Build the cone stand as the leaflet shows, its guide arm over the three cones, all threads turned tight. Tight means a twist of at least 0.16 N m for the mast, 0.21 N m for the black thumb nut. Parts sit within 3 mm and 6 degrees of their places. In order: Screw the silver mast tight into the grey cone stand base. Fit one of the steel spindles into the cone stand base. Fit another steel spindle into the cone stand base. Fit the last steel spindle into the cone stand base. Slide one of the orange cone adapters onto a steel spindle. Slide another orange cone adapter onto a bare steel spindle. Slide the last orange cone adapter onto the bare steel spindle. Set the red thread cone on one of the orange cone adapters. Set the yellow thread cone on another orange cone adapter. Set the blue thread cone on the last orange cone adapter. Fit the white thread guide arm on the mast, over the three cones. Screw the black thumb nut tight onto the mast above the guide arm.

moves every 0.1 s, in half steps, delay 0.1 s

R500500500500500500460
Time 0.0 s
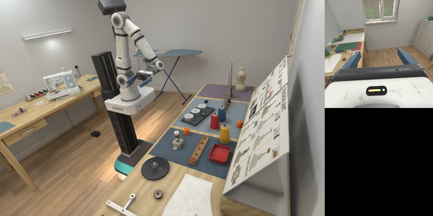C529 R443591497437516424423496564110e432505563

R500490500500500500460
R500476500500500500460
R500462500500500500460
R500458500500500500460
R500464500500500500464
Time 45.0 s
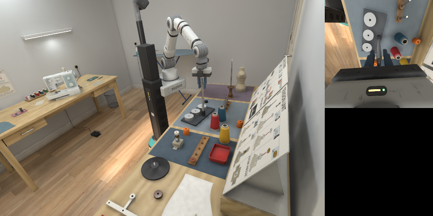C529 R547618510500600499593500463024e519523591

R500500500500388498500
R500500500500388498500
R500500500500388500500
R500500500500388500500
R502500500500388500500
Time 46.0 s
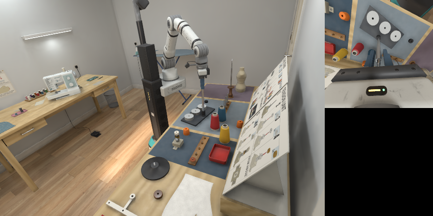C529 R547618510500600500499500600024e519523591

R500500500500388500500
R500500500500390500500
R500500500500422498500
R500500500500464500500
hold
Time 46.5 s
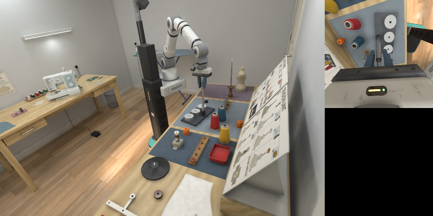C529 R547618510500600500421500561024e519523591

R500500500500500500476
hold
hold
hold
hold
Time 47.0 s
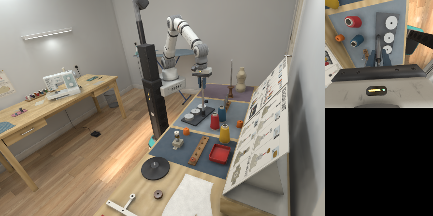C529 R547618510500600500418500558014e519523591

hold
R500500502500504500500
R500500502500536500500
R500500502500576500500
R500500502500602502500
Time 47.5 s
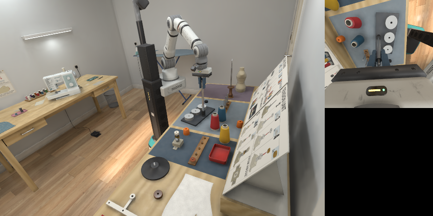C529 R547618510500600500424500565013e519523591

R500500502500610502500
R500500502500612502500
R500500502502612502500
R500500502502612502500
R500500502502612502500
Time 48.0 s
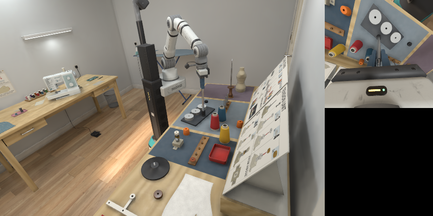C529 R547618510500600499507501600013e519523591

R500500502502610502500
R500500502502610502500
R500500502502612502500
R500500502502612500500
R500500502502612500500
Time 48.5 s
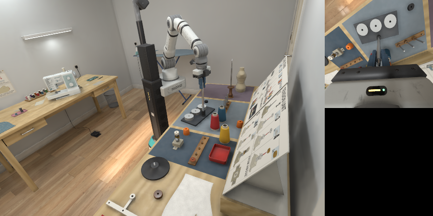C529 R547618510500600499586500551013e519523591

R500500502502610500500
R500500502502610500500
R500500502502612500500
R500500502502612500500
R500500502502612500500
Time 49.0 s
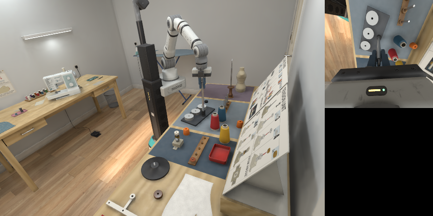C529 R547618510500600499591500458013e519523591

R500500502502612500500
R500500502502610500500
R500500502502590500500
R500500502502566500500
R500500502502550500500
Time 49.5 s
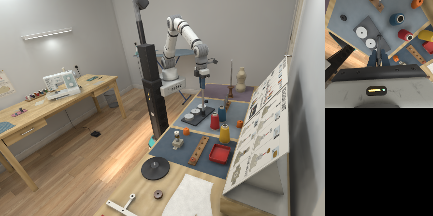C529 R547618510500600499521499402013e519523591

R500500502502546500500
R500500502500546500500
R500500502500548500500
R500500502502548500500
R500500502502546500500
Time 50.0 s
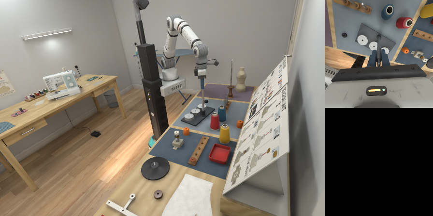C529 R547618510500600499479499402014e519523591

R500500502500546500500
R500500502500546500500
R502500500502532500500
R500500500502516500500
hold
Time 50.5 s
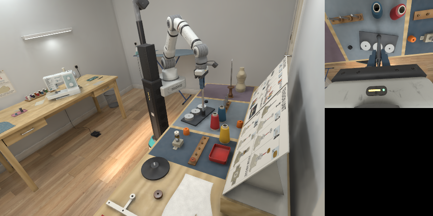C529 R547618510500600499445499416014e519523591

hold
hold
R502500500500500500511
hold
hold
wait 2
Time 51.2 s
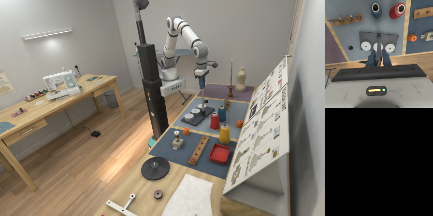C529 R547618510500600500444500417024e519523591

hold
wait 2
R500498500499496494532
R500500498499492487500
R500500498496488481500
R505500497493482474500
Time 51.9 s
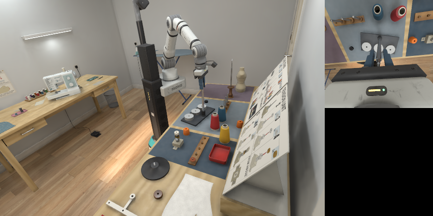C529 R547618510505600499447502415030e518523591

R507500497492480470500
R504500499493478468500
R504502499493478468500
R504500499493478468500
R504500499491478465500
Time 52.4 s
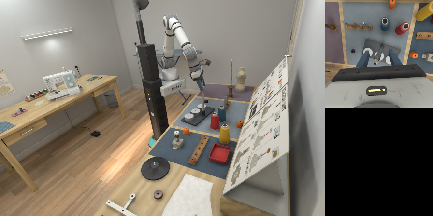C529 R548619509531595496465508407056e512521593

R504500499491478465500
R504502499491478467500
R504502501491478467500
R504502501491480467500
R502504500491480467500
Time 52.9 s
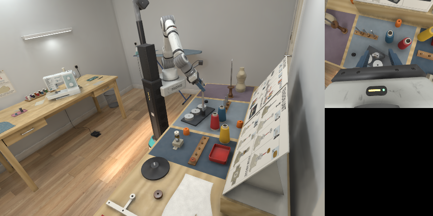C529 R549619509558582498486507401056e507522590

R502508502491480467500
R502512502490482469500
R500518502491484474500
R499528504494488478500
R500552502497492485500
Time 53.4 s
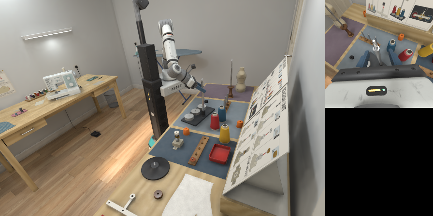C529 R550622510576564503503501400056e502527583

R500574500498494491500
R500598500
R500610500
R500610502
R500602502
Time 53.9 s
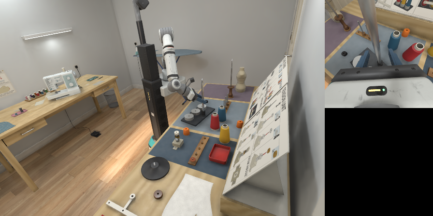C529 R550644510580560505507500400056e501539571

R500586500
R500570500
R500546500
R500528502
R500512500
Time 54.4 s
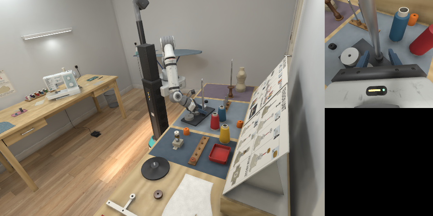C529 R550662510580560505507500400056e501551562

hold
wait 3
R500500502500500500488
R499500504500500500460
R500500502500500500460
R500500500500500500460
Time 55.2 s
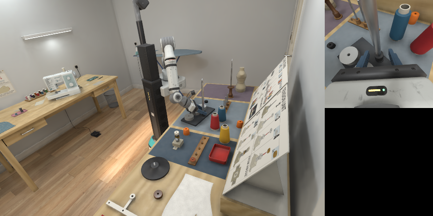C529 R549663510580560505507500400056e501552561

R502500500500500500460
R502500500500500500461
hold
hold
hold
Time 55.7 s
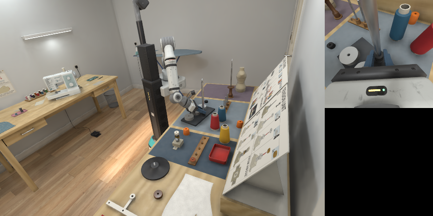C529 R550663510580560505506500400025e502552561

R500498502500502500500
R500498500502510500500
R500500500502520500500
R498500500500526500500
R498500500500528500500
R496500499502528500500
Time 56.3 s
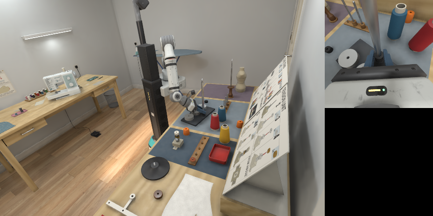C529 R550663510580560496495499400025e502550563

R496500499502528502500
R496500499502528502500
R496500501502528500500
R496500501502528500500
R496500501502528500500
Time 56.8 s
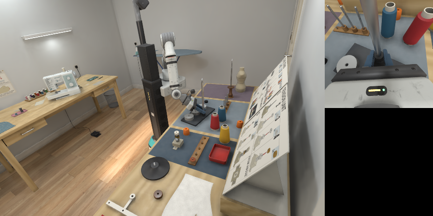C529 R550663509577560478473499404025e503546566

R498500500502528500500
R498500500502528500500
hold
R500500502502508500500
hold
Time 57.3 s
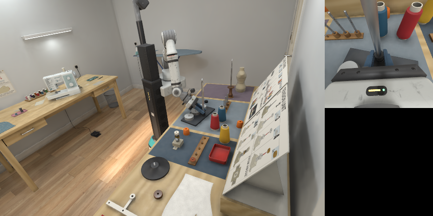C529 R549663509571560463454499411026e505543568

hold
R500500502502502500523
hold
hold
R500498500500502500500
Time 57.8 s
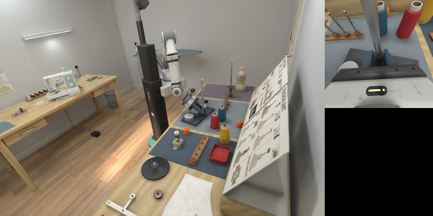C529 R549663509570560463453500412036e505543568

hold
hold
R500500500
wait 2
R488490508
R474478515
R460462522
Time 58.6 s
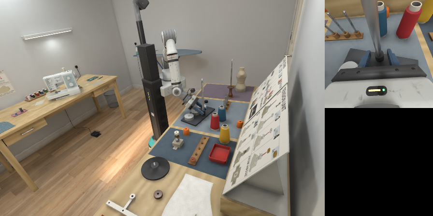C529 R549663510570560462453500412048e505542569

R453458527500500500486
R459458528
R472464533502500500480
R502468539503498503500
R529470547505498505500
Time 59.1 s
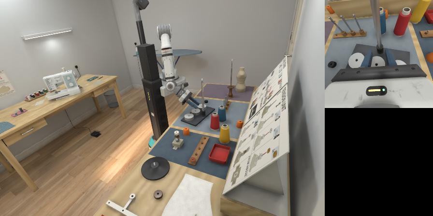C529 R539653516570560462452500412033e499533577

R561472548505498507500
R583476544504496509500
R597478527504496509500
R603480508505498507500
R604482490503498507500
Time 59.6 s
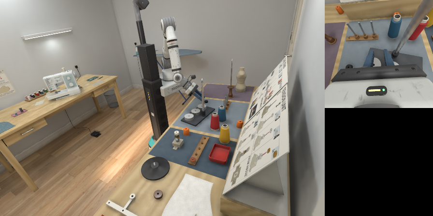C529 R554647527567566466454500411028e509524587

R603484479501496506500
R595488469501496506500
R581492464501498504500
R561498462502496502500
R544502465
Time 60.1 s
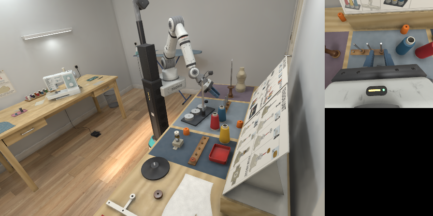C529 R579643521564570468456499410028e522526589

R529502471500496500500
R516502481
R506500491
hold
hold
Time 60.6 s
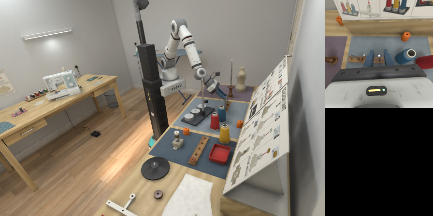C529 R586644515564571470459499409028e526529586

hold
hold
R502516500
R504532499
R506544499502500500500
R504542499
